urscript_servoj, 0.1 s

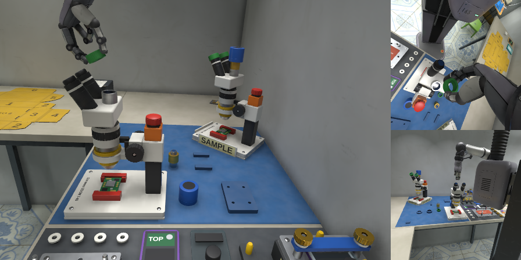R joints 129 54 77 126 -56 -85 -57, 343 -107 332, 33 -36 -87, -49 72 -49, 28, tips 12 19 104, 20 60 105, 5 60 105, -9 36 47. Torso joints 821. Base. Camera 163 -614 413, 61 68 -42, 76 -64 7
servoj([2.2601, 0.9457, 1.3442, 2.1964, -0.9724, -1.4922, -0.9948])
rq_move(166)
set_thumb([0.012, 0.019, 0.104])
set_index([0.020, 0.060, 0.105])
set_middle([0.005, 0.060, 0.105])
set_ring([-0.009, 0.036, 0.047])
set_torso([0.821])
set_base([0.000, 0.000, 0.0000])

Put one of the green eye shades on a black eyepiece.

servoj([2.2301, 0.8013, 1.4042, 2.2240, -0.9180, -1.4961, -1.0720])
rq_move(213)
set_thumb([0.013, 0.031, 0.101])
set_index([0.020, 0.054, 0.103])
set_middle([0.005, 0.054, 0.103])
set_ring([-0.009, 0.037, 0.047])
